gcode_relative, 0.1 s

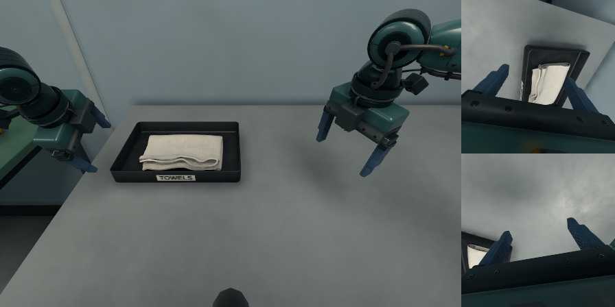R 459 -222 968, 9 0 -100, -86 -50 -8, 100. L 510 295 944, 42 -7 -90, 90 -5 42, 100. Base. Head 0 40. Camera 114 0 1253, 77 0 -64, 0 -100 0

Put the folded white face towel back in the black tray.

G4 P0
